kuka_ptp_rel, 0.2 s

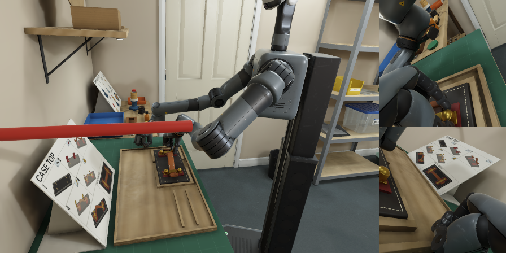R joints 40 10 -17 46 84 -56 -81, 652 -21 830, 13 40 -91, 29 86 42, 0, tips 35 62 81, 22 20 98, 6 44 75, -13 40 67. L joints 37 46 -77 111 18 -44 47, 477 2 866, 3 -2 -100, -73 69 -4, 6, tips 17 -30 123, 25 -61 125, 6 -43 74, -13 -41 67. Torso joints 753. Base. Camera 217 1036 1440, 16 -91 -38, -98 -19 5

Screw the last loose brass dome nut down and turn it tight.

R: PTP_REL {A1 -0.03, A2 0.00, A3 -0.02, A4 0.07, A5 -0.03, A6 0.02, A7 0.05}
R: GRIP(2.0)
L: PTP_REL {A1 -0.06, A2 -0.08, A3 -0.01, A4 -0.12, A5 -0.08, A6 0.06, A7 0.00}
L: GRIP(0.0)
L: SET_thumb({thumb_x 1.1, thumb_y -22.0, thumb_z -7.8})
L: SET_index({index_x -1.3, index_y 20.5, index_z -9.6})
L: SET_middle({middle_x 0.0, middle_y 0.0, middle_z -3.1})
L: SET_ring({ring_x 0.2, ring_y 0.0, ring_z -3.1})
